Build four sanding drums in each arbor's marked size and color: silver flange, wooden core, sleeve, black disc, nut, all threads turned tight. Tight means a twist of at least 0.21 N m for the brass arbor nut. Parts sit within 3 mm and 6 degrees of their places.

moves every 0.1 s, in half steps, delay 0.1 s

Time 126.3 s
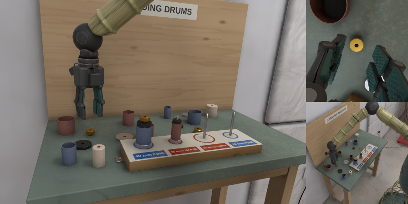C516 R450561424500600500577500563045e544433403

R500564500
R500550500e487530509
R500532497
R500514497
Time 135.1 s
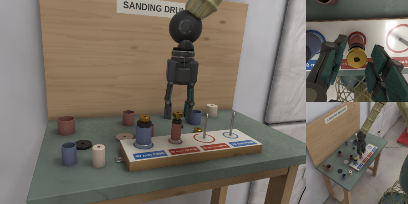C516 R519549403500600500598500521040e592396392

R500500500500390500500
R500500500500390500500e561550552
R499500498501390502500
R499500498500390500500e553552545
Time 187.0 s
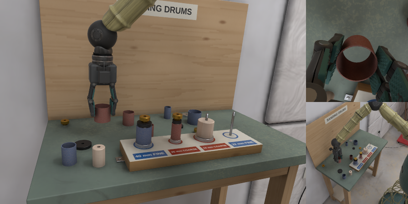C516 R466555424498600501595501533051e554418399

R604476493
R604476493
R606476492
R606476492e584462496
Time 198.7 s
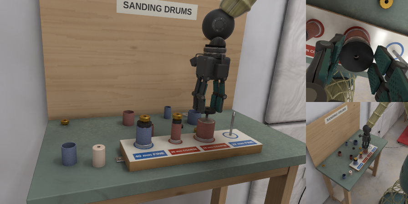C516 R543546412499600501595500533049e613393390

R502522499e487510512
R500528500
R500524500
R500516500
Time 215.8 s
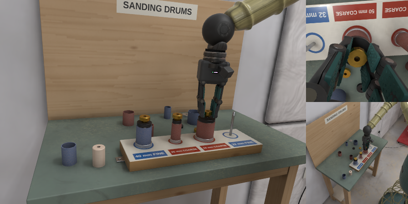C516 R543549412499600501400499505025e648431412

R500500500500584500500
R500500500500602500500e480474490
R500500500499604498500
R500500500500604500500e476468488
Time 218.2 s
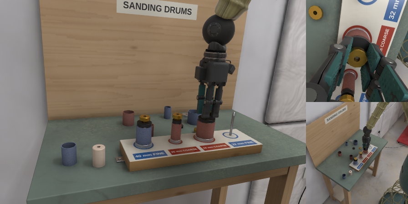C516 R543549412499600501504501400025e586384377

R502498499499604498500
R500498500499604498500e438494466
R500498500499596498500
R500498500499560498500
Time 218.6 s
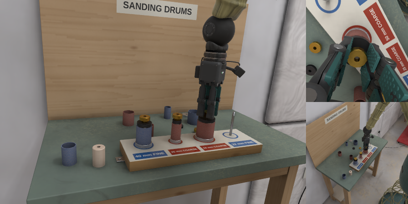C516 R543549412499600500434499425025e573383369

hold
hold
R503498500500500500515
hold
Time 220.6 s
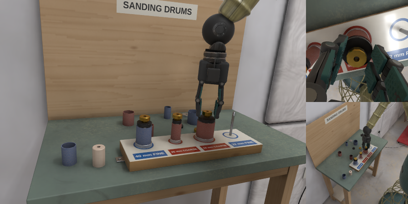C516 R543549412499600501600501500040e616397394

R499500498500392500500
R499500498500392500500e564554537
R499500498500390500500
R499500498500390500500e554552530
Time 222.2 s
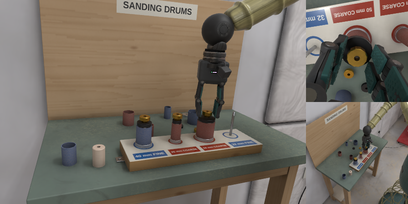C516 R543549412500600500400500492040e648433413

R497498500501466502500
hold
R500500497500500500476
hold
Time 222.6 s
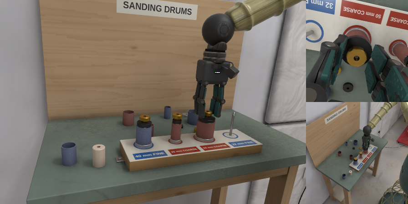C516 R543549412499600501403499477038e649433413

R500500500
hold
hold
R498498501500528500500e500498500
R498498501500570500500
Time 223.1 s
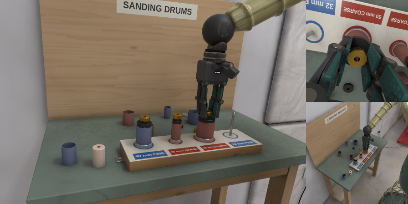C516 R543549411499600501403499477027e649433413

R500498500500598500500e487476492
R500498500500606500500
R500498500500606500500e485472489
R500498500500604500500
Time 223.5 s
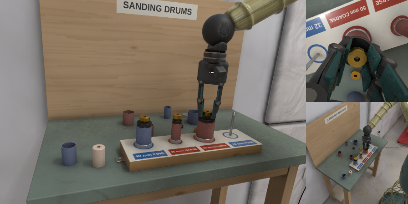C516 R543549411499600501412499547027e645427411

R500498500500604500500e479470488
R500498500499604498500
R500498500500606500500e474464484
R500498500499606498500
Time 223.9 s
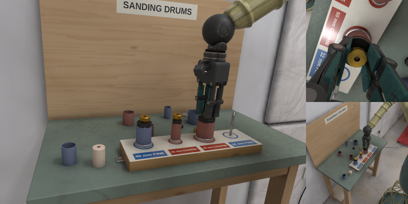C516 R543549412499600501472499596027e641420408

R500498500499608498500e466458480
R500498500499608498500e465458479
R500498500499610498500e458454476
R500498500499610498500e453450473
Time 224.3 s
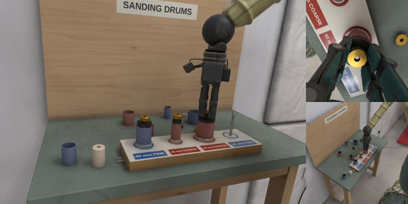C516 R543549412499600501541500591027e635413405

R500498500499610498500e448450469
R502498499499608498500e442448465
R502498499499608498500e436448463
R502498499499610498500e429448460
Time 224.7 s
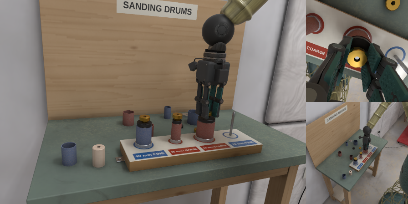C516 R543549412499600500597501522027e620400396

R502498499500610497500e427452457
R502498499500610497500
R502498499500608497500e417458451
R502498499500608497500
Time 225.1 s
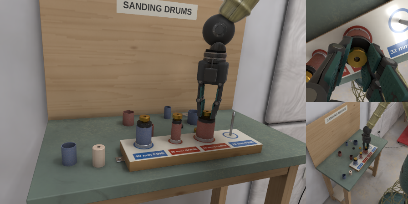C516 R543549412498600500582501443027e604390387

R502498499500608497500e419468453
R502498499499608496500
R500498500498610497500
R500498500499610498500e428484459
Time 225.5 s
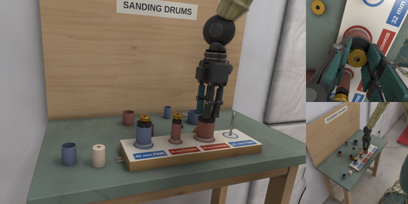C516 R543549412498600500515501401027e587385378

R500496500500610497500e434488461
R500496500500610497500
R500496500499596498500
R500496500499556498500
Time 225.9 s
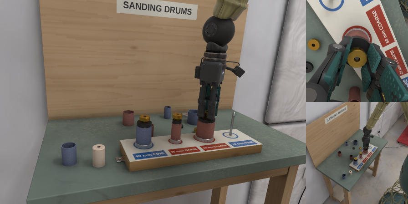C516 R543549411499600501438500422027e574383370

hold
hold
R500496500500498500513
hold
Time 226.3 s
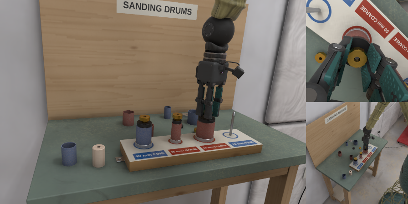C516 R543549411499600500427500432027e573383369

hold
hold
hold
R500502500500466500500
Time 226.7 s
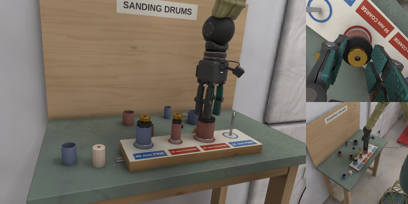C516 R543549412499600500427500432040e573383369

R500500500500422500500e543504525
R502500499500396500500
R502500499500390500500e564510537
R499500498500390500500
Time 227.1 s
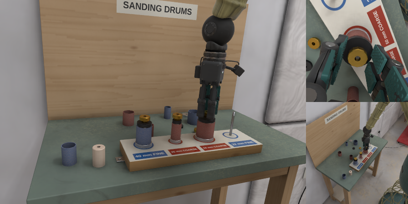C516 R544549412499600500478500402040e584384376

R497498500500390500500e573518543
R500498500500390500500
R500500500501390502500e581528547
R499500498501390502500
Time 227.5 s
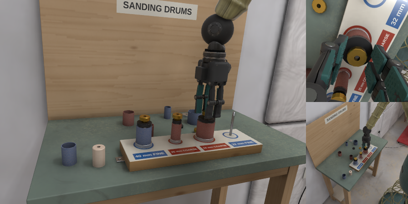C516 R543549412500600501558501418040e600389385

R499500498500390500500e583540549
R499500498500390500500
R500500500500390500500e581552547
R500500500500390500500
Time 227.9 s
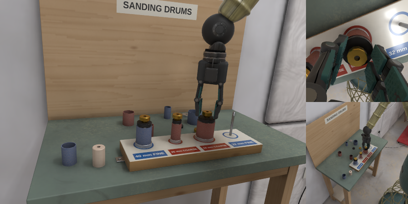C516 R543549412499600501599501488040e618398395

R500500500500390500500e568554539
R499500498500388500500
R499500498500390500500e556554533
R499500498500390500500
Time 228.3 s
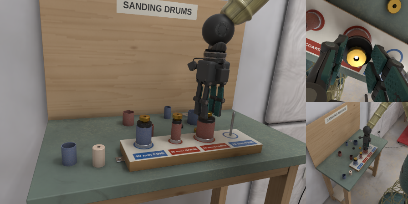C516 R543549412499600501576500565040e631409403

R500500500500390500500e546550526
R499500498500390500500
R499500498500392500500e535544521
R499498498500396500500
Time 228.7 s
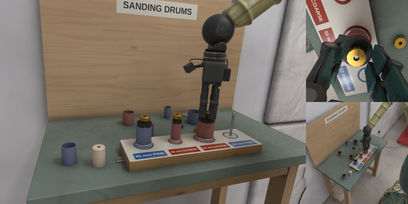C516 R543549412499600500503500600040e640419408

R500500500500394500500e529540516
R499500498500394500500
R499500498500396500500e524534512
R499500498500394500500
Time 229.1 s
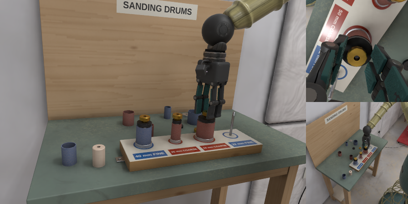C516 R543549412500600500431500572040e645427411

R499500498501394502500e521532512
R500498500501394502500
R500500500500396500500e516528508
R499500498500396500500
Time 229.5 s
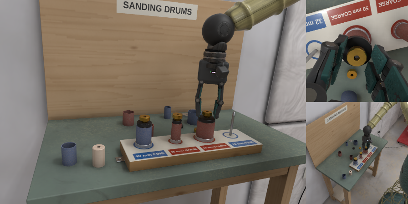C516 R543549412499600501401499511040e648432413

R499500498500396500500e517534510
R499498498500404500500e519540513
R500500500500440500500
R500500500
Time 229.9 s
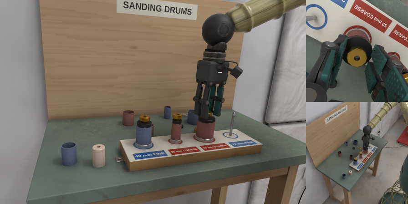C516 R543549412499600500424500435040e652440415

R499500498500498500500
R498498497500500500476
hold
hold
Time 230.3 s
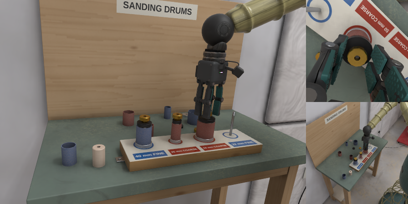C516 R543549412499600500426500432040e652440415

hold
R500500500500508500500e498492497
R500500500500544500500e479458488
R500500500500584500500
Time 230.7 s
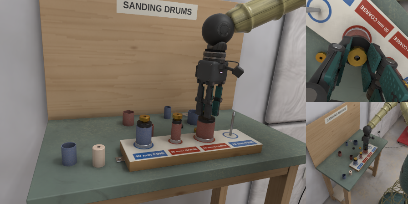C516 R543549412499600500422500437027e650436414

R500500500500604500500
R500500500500606500500e482468489
R500500500500606500500e482472489
R500500500500606500500
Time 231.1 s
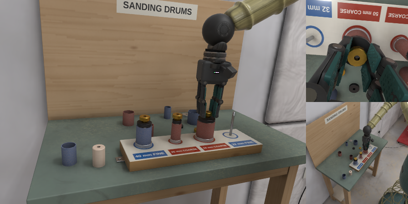C516 R543549412499600500400499508027e646428411

R499500498499606498500e480468490
R499500498499606498500
R499500498499606498500e473464487
R499500498499606498500
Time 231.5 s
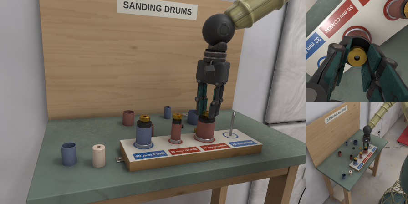C516 R543549412499600500436499577027e641421409

R499500498499606498500e467460482
R499500498499606498500e464460482
R499500498499608498500e460458480
R500500500499610498500
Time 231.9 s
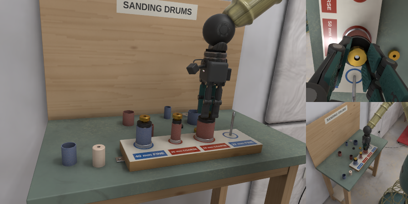C516 R543549412499600501510499599027e634412404

R500500500499610498500e447450472
R500500500499610498500e444452471
R500500500499612498500
R500500500499612498500e430450462
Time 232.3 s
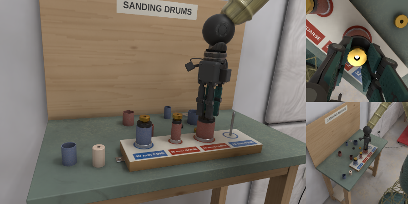C516 R543549412499600501580500560027e621400397

R500500500499612498500
R500500500499612498500e423454455
R500500500500610497500e420458455
R500498500500610497500
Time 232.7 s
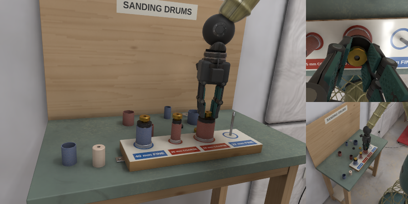C516 R543549411499600500598501480027e606391388

R500498500500612497500
R501498502500612497500e416472453
R501498502500610497500
R503498500499610496500e425484458
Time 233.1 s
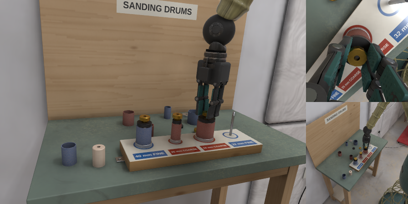C516 R543549411498600500551501414027e589385378

R503498500499610496500
R503498500499610498500
R503498500499610498500e436494463
R503498500498610497500
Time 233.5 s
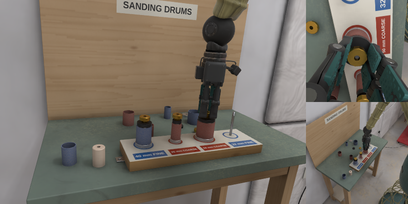C516 R543549412498600501470500404027e575383370

R503498500498590497500e448498469
R502498499500548497500
hold
hold
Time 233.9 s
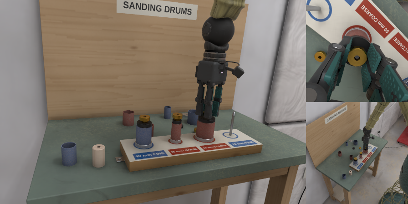C516 R543549412499600500427499432027e568383366

R503498500499498498513
hold
R502498499502498499500
hold
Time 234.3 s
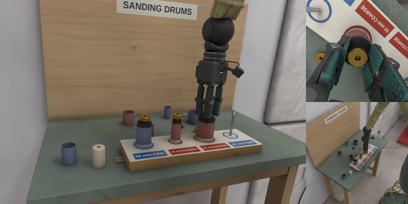C516 R543549412499600500427499432041e568383366

R499500498500494500500
R499500498500458500500
R500500500500414500500e548500529
R502500499500392500500
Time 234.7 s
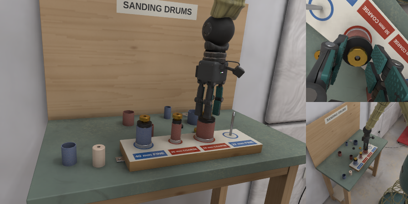C516 R543549412499600501443500418040e573383369

R500500500500390500500e564506537
R499500498500390500500
R499500498500390500500
R500500500500390500500e571516542
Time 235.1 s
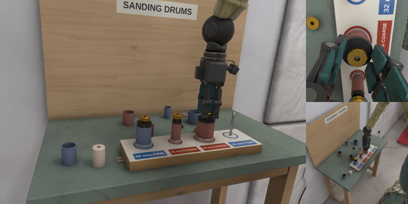C516 R543549412499600501523501403040e586384377

R500498500500390500500
R500498500500390500500e580526545
R499500498500390500500
R499500498498392501500
